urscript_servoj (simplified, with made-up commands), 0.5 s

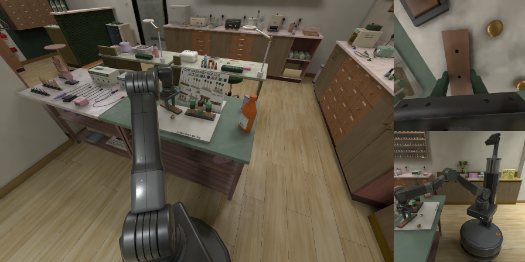R joints 22 65 32 0 82 -42, 703 -334 32, 0 0 -100, -34 94 0, 42. Torso joints 236. Base. Head -32 43. Camera -97 -45 594, 62 -38 -68, -52 -85 0
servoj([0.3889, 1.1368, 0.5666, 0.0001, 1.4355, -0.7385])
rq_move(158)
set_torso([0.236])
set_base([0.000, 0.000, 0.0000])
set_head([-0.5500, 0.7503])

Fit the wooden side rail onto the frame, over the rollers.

servoj([0.3907, 1.0974, 0.4837, 0.0009, 1.5602, -0.7735])
rq_move(181)
set_base([0.000, 0.000, 0.0001])
set_head([-0.5477, 0.7511])
